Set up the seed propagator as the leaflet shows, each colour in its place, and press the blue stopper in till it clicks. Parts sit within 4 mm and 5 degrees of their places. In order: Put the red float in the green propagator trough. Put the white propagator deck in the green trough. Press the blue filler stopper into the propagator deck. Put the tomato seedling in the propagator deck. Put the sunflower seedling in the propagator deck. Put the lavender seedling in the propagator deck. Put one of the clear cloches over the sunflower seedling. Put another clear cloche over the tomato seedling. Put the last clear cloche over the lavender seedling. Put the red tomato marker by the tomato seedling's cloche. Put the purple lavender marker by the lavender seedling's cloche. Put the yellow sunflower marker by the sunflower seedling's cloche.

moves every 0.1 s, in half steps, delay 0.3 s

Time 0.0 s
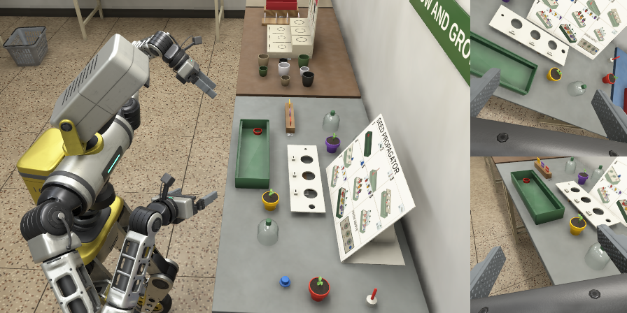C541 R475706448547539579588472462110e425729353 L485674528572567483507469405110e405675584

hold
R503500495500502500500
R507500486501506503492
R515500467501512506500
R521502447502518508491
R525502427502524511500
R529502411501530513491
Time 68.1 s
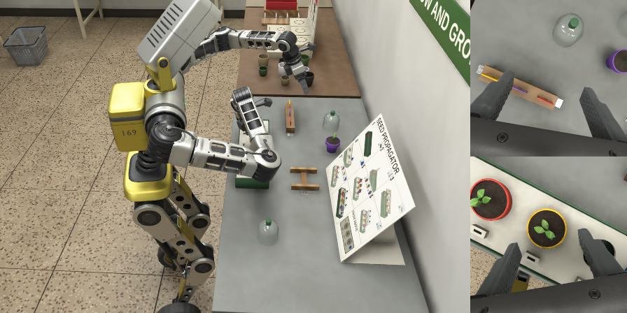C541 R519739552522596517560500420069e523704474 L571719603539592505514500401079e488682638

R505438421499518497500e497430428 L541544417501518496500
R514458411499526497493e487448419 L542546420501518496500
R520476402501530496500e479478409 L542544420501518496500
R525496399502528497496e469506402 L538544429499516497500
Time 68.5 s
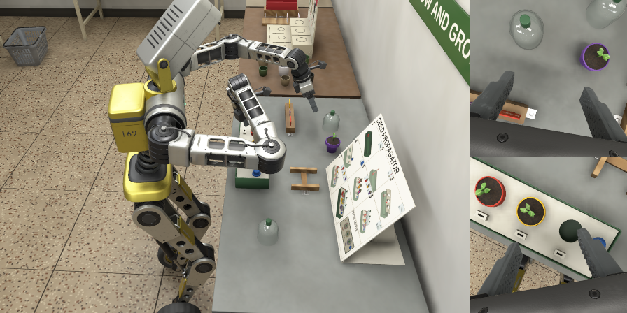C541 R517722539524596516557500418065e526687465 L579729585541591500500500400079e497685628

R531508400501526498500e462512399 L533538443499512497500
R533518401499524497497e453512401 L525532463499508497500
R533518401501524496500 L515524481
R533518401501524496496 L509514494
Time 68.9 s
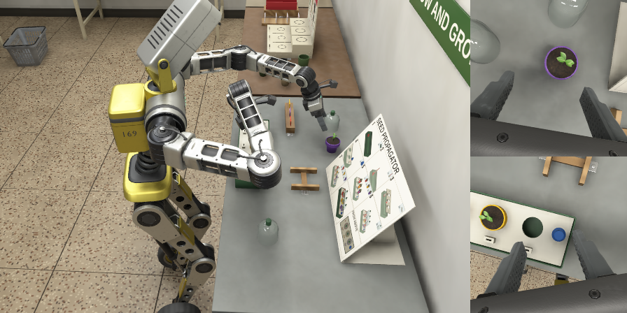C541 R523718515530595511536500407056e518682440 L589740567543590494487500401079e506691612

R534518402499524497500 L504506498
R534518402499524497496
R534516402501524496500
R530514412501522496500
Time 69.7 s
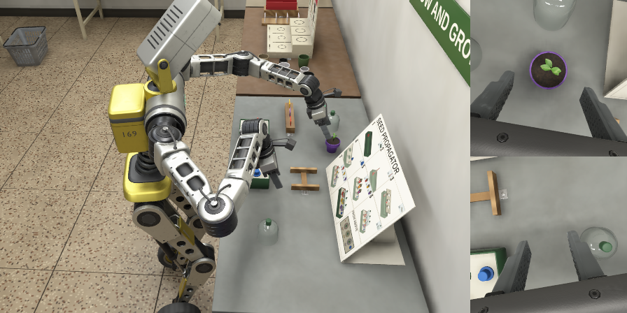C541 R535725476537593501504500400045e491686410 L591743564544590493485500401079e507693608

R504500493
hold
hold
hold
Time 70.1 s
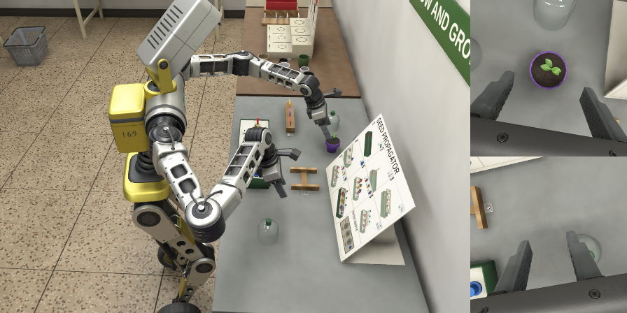C541 R538726468538593499498500400042e484686406 L591743564544590493485500401079e507693608

L504508501
L508518498
L515532496
L519542496
L519540496
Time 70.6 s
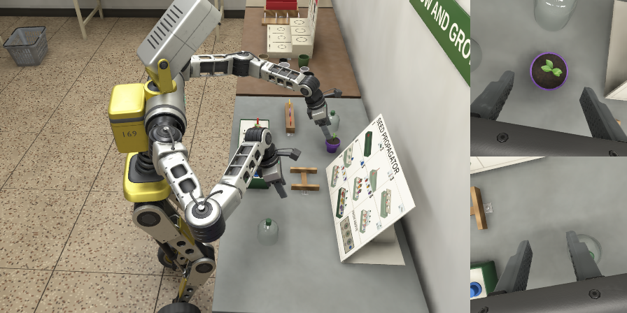C541 R538726468538593499498500400042e484686406 L592745564544590493485500401079e507694607

L516534498
L513524499
L510518499
hold
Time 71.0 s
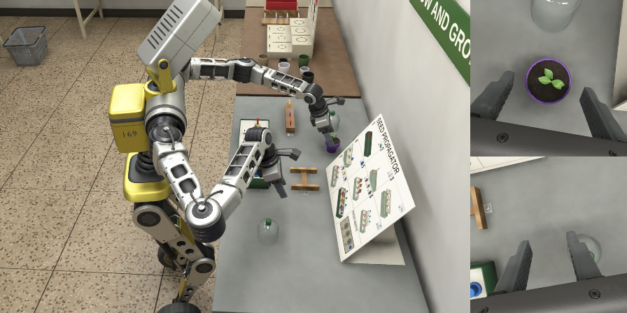C541 R538726468538593499498500400042e484686406 L596753563543590493485500401079e509698601

hold
L500500500
L500500500500500500474
hold
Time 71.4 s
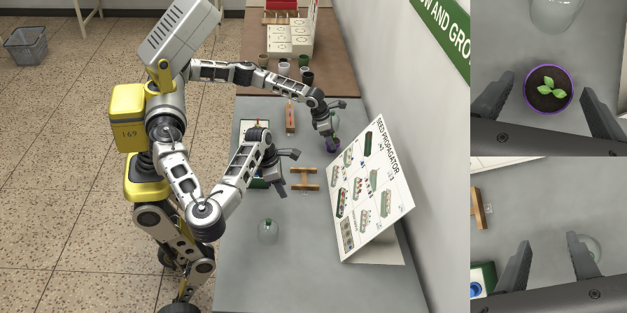C541 R538726468538593499498500400042e484686406 L597756563544590493485500401079e509699599

hold
hold
L500498500
L498490499
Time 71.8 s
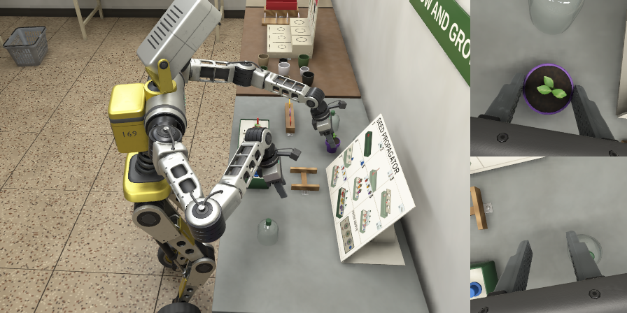C541 R538726468538593499498500400042e484686406 L597756563544590493485500401056e509699599

L492480497
L473470489500502500500
L453464480500506500500
L432464471500510500500
L415468465502512501500e480486554
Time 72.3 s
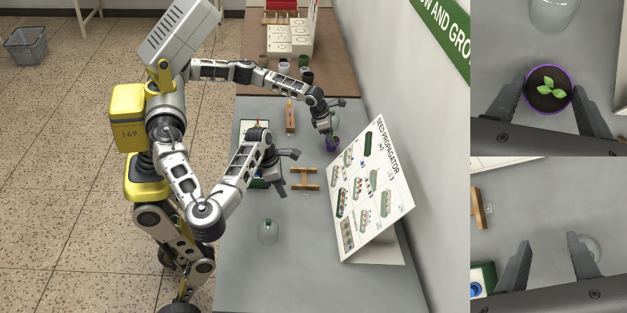C541 R538726468538593499498500400042e484686406 L596753563544590493485500401056e509698600

L406474461502512501500e483482547
L404478460499512502500
L404480460499514502500
L404478460499514502500
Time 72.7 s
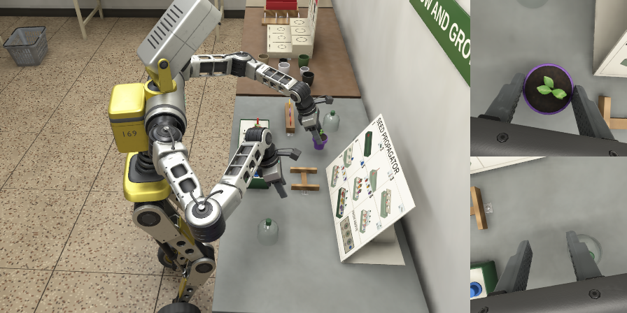C541 R538726468538593499498500400042e484685406 L577745555544590490477501403056e505694614

L403478459499512502500
L404478457502512501500
L405480458502514501500
L403482459499514502500
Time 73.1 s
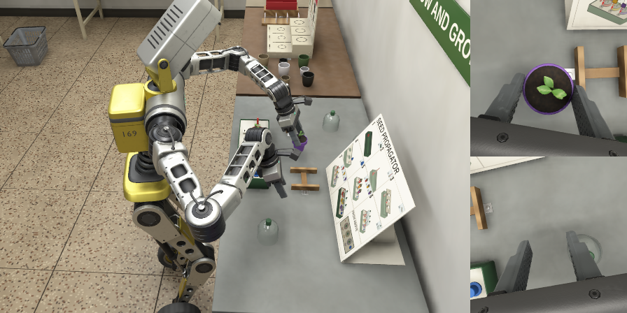C541 R538726468538593499498500400042e484685406 L556740547542590485468500405056e502693620

L403484459499514502500
L407488459500514500500
L420502465500510500500
L437514472500508500500
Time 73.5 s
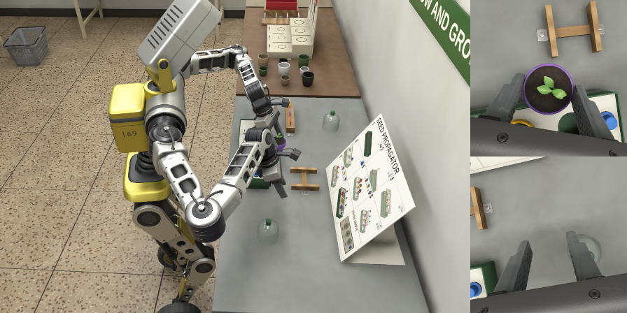C541 R538726468538593499498500400042e484685406 L538737539540590482459500409056e502692620

L462522484
L484522492501502503500
L497512498
L500504500
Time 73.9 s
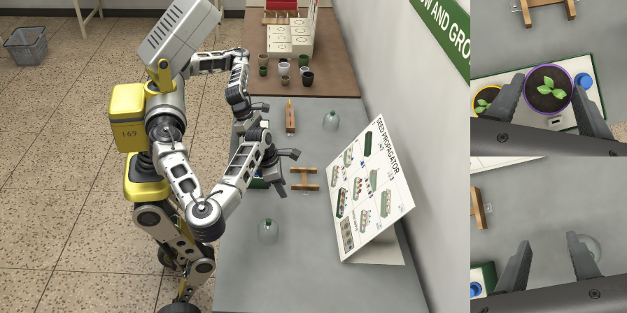C541 R538726468538593499498500400042e484685406 L522738532540589479453500412056e504693616

hold
hold
L500508500
L500518500
L500532500
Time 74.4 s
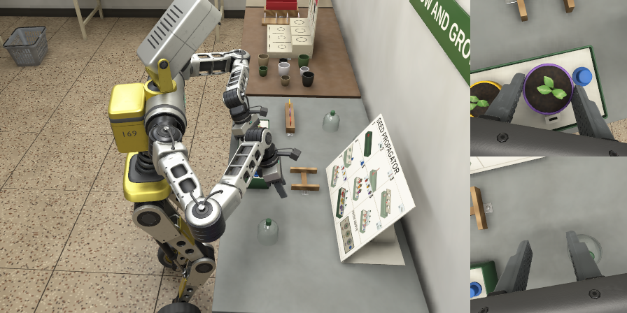C541 R538726468538593499498500400042e484685406 L521740532538590479453500412056e504695615

L500542500
L500538500
L500530500
L500522500
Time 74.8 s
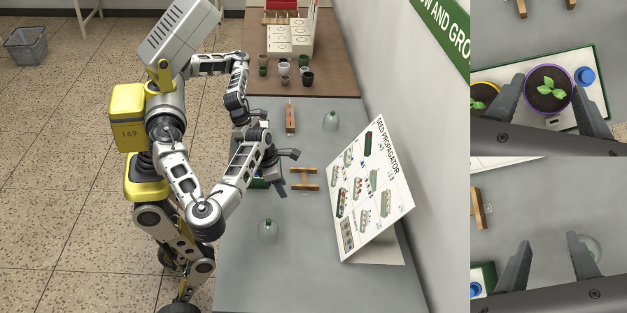C541 R538726468538593499498500400042e484685406 L521745532538590479453500412056e503698615

L500516500
L500510500
hold
hold
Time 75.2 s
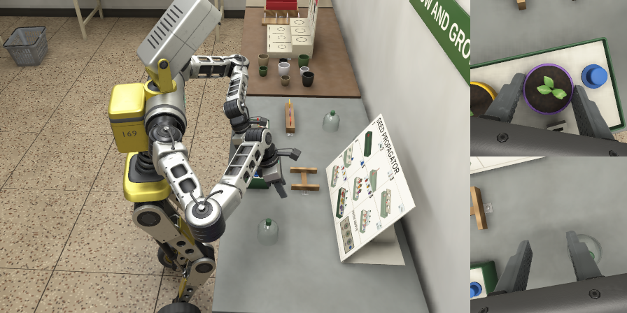C541 R538726468538593499498500400042e484685406 L521751532538590479453500412056e502701615

L500500500500500500512
hold
hold
hold
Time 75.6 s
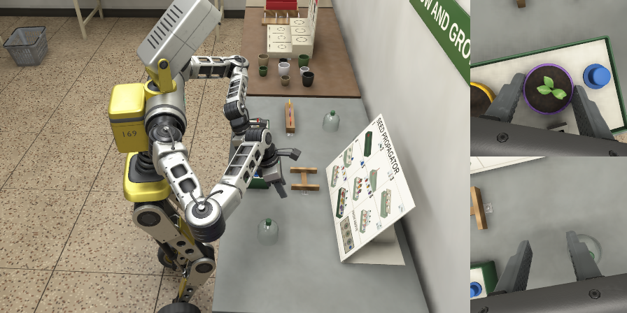C541 R538726468538593499498500400042e484685406 L521752532538590479453500412056e502701615

L499498502
L496490502
L492480504
L486464510
L482446517
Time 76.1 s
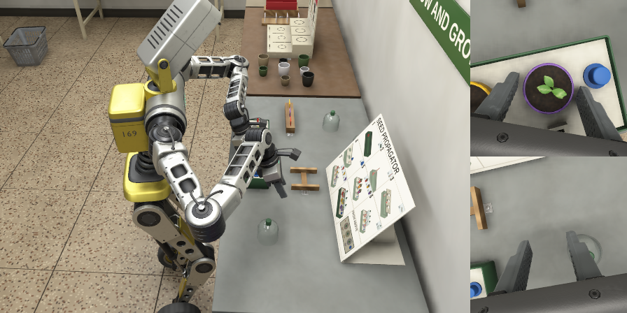C541 R538726468538593499498500400042e484685406 L520752532538590479453500412068e502701616

L483428525
L490418537
L505420549500498500500
L525428560500496500495
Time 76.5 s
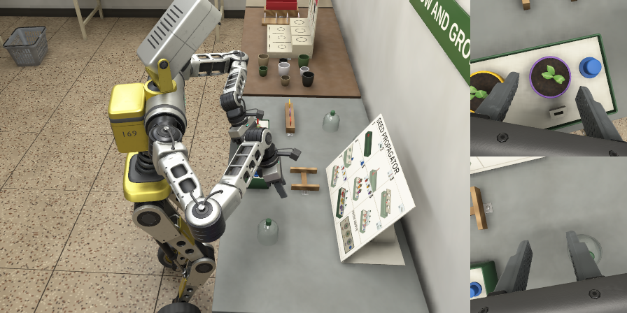C541 R538726468538593499498500400042e484685406 L517742535539590479453500412068e502697618

L545444566500486500500
L561460570500478500496
L572476568500476500500
L579488565500478500497
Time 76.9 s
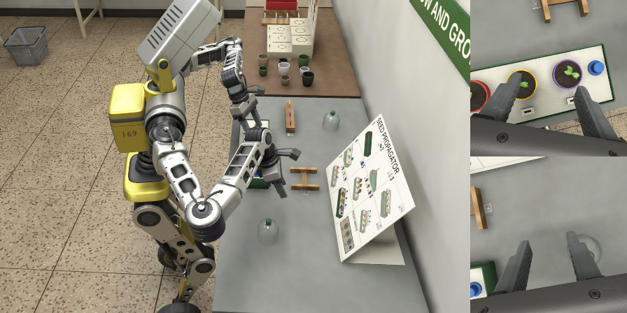C541 R538726468538593499498500400042e484685406 L520726546539590480455500411063e497687627

L582498565500478500500
L583506563500480500500
L584510559501482498500
L585514557501482498495
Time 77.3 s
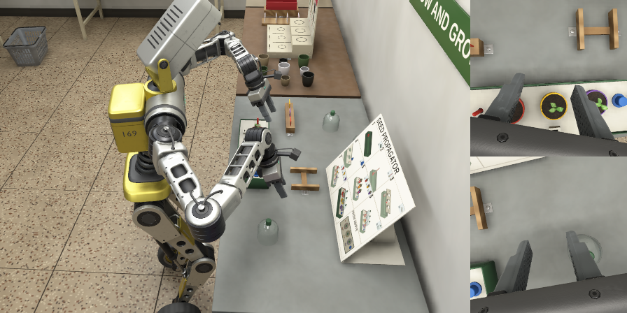C541 R538726468538593499498500400042e484685406 L537721561542590487471499404057e491684635

L585516557500484500500
L585516557500484500497
L585516557501484498500
L586516555501484498497
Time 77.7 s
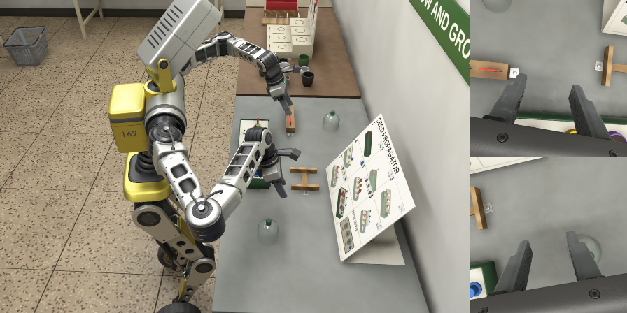C541 R538726468538593499498500400042e484685406 L555723574543590493485500401052e490686636

L583516556501482498500e526500472
L584516554501482498497e526494469
L584520551501484498500
L580526549501484498500
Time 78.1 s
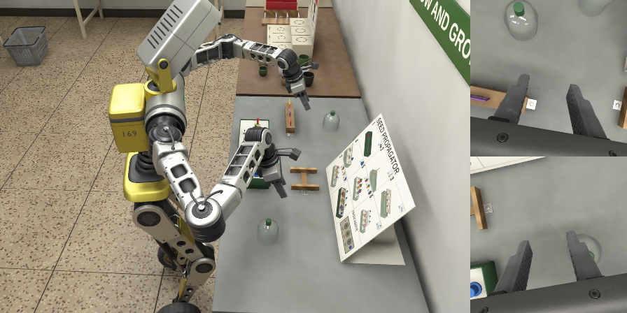C541 R538726468538593499498500400042e484685406 L574727587543590499497500400046e493687632

L568532539501488498500
L554532527501494498500
L534526513
L519518503498498499500
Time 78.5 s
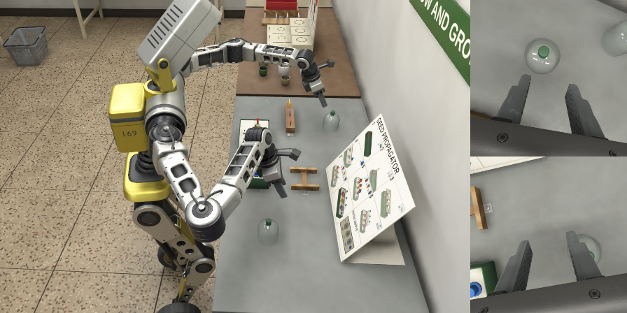C541 R538726468538593499498500400042e484685406 L593733599543590505510500401043e502688621

L507510500
hold
hold
hold
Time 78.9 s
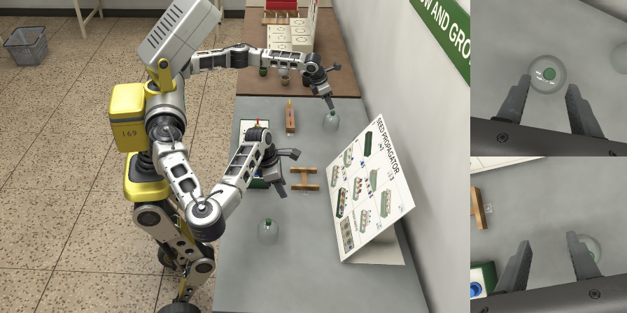C541 R538726468538593499498500400042e484685406 L598738601543590505512500401043e504689616

L506506499
L508514498
L510524499
L513530502
L516530501
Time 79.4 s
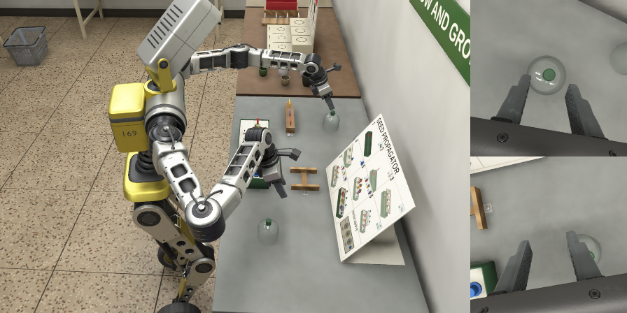C541 R538726468538593499498500400042e484685406 L599738601544590505512500401043e505690615

L514526500
L509520501
L506514502
L504508501
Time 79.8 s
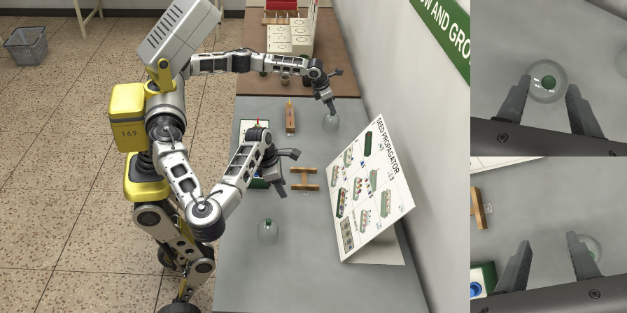C541 R538726468538593499498500400042e484685406 L601744601543590505512500401043e506692611

hold
hold
L499500502503500499471
hold
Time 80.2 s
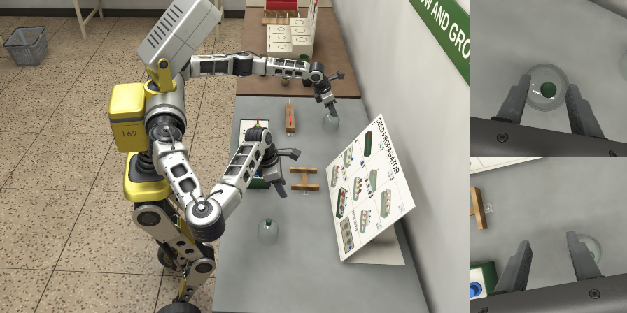C541 R538726468538593499498500400042e484685406 L603747601544590505512500401043e507693607

L500500500500500500500
hold
L501498498
L498490499500500500496
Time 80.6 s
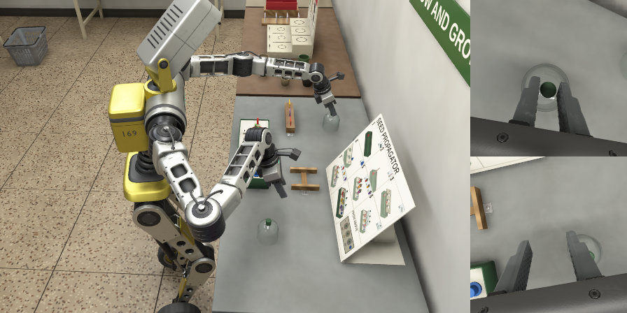C541 R538726468538593499498500400042e484685406 L603747601544590506512501401017e507693607

L493478496
L477466487
L459460475
L437460465
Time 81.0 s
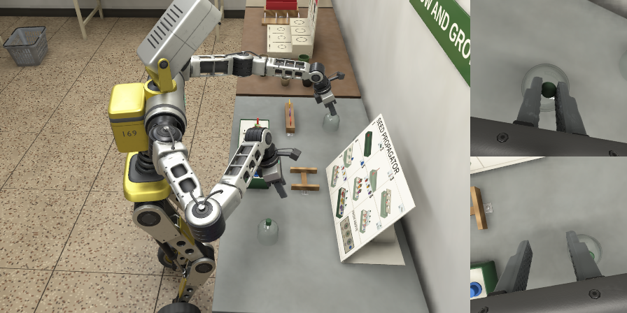C541 R538726468538593499498500400042e484685406 L603747601544590505512500401017e507693608

L420464454e464486565
L414468449e465482556
L412470448
L410472447
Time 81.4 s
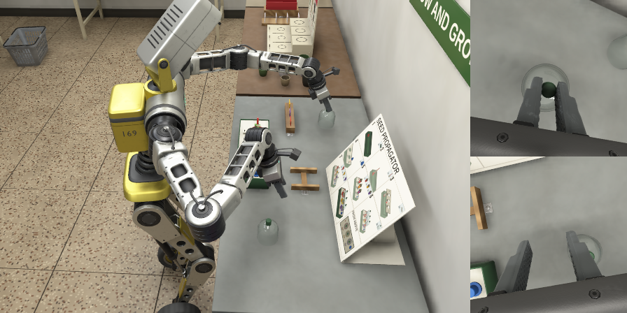C541 R538726468538593499498500400042e484685406 L594739596544590506512500401017e503691619

L410470447
L412470448
L413470446
L413472446
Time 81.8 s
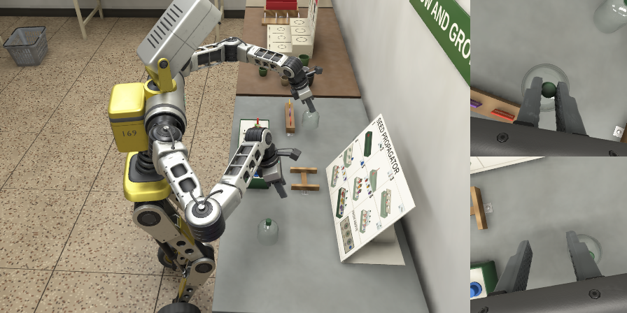C541 R538726468538593499498500400042e484685406 L575732585544589506512500401017e496688629

L410472447
L410470447
L411470445
L413476446e519480479
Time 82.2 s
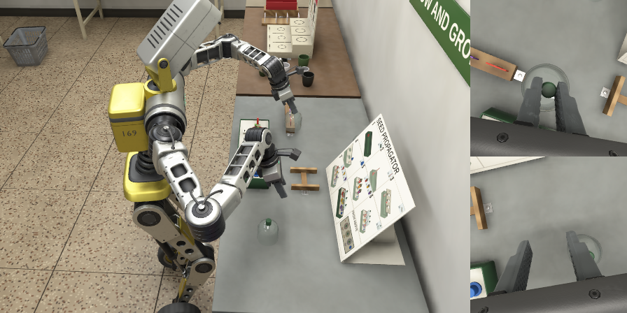C541 R538726468538593499498500400042e484685406 L555725574544589506512500401017e494686632

L415482448e522478471
L423494453e523482470
L439508462e519476472
L465518477e511484483
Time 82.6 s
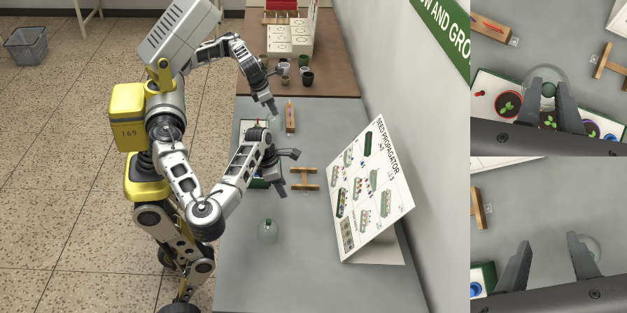C541 R538726468538593499498500400042e484685406 L536719563544589506512500401017e496682629

L485520490e504498493
L495512497
hold
hold
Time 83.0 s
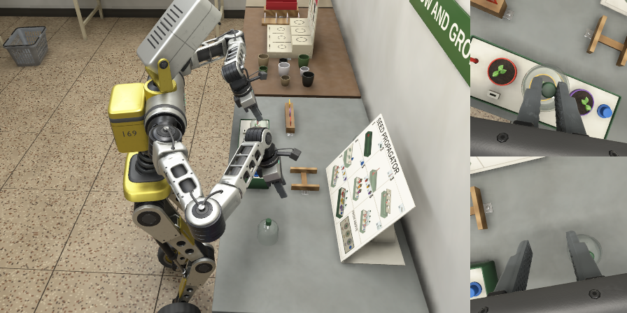C541 R538726468538593499498500400042e484685406 L523721555544590506512500401017e500678624

hold
L500510500
L500520500
L500534500
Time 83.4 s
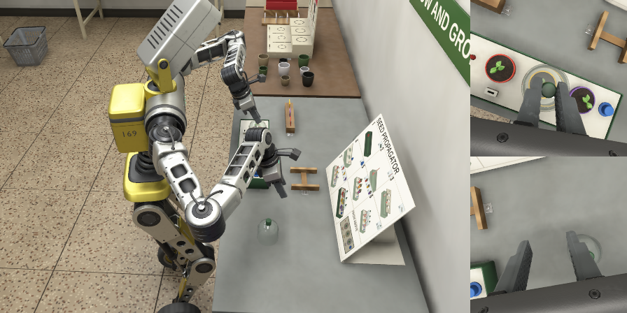C541 R538726468538593499498500400042e484685406 L522722555544590506512500401017e500679624

L500544500
L500540500
L499530502
L500522500
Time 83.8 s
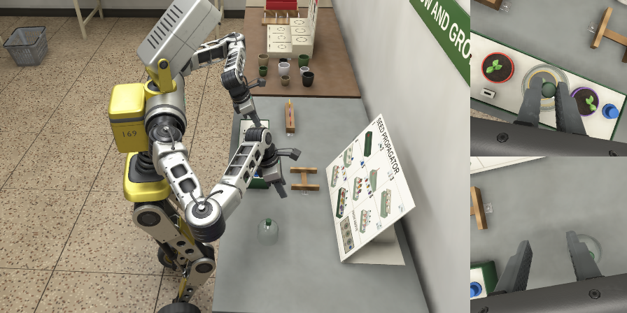C541 R538726468538593499498500400042e484685406 L522728555544590506512500401017e500681624

L500518500
L500510500
hold
hold
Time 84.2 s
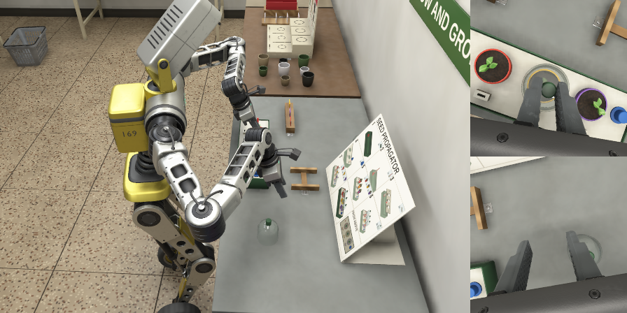C541 R538726468538593499498500400042e484685406 L522734555544590505512500401017e500685624

L500500500500500500515
hold
hold
hold
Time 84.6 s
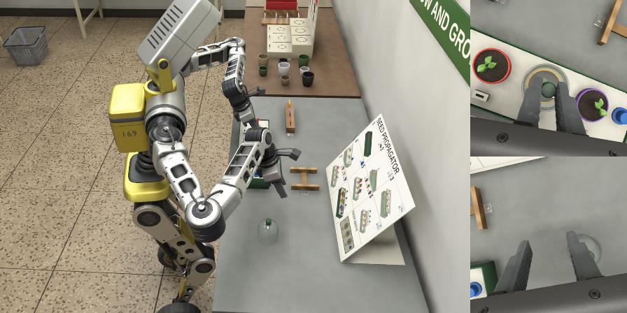C541 R538726468538593499498500400042e484685406 L522735555544590505512500401017e500686624

L500498500
L496490499
L492478502
L488460507
L492450516
L513458535
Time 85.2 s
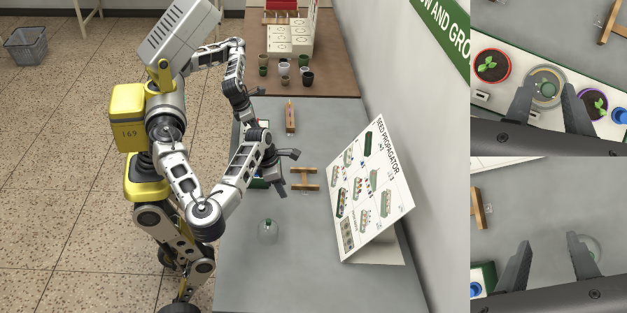C541 R538726468538593499498500400042e484685406 L521733555544590505512500401032e500685624

L539476553499500502503
L559498566
L572512572
L577518576
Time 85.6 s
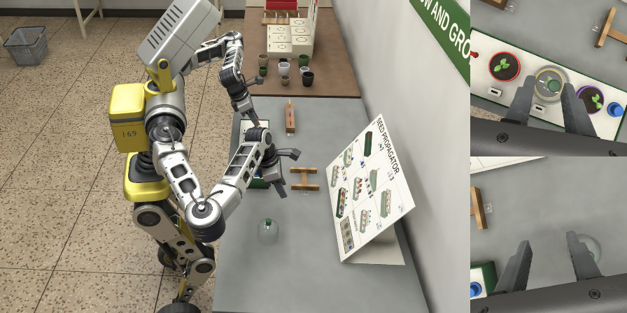C541 R538726468538593499498500400042e484685406 L523724560544590505512500401032e495681631

L577520576501502503500
L577518576
L575518575500500500504
L575520575
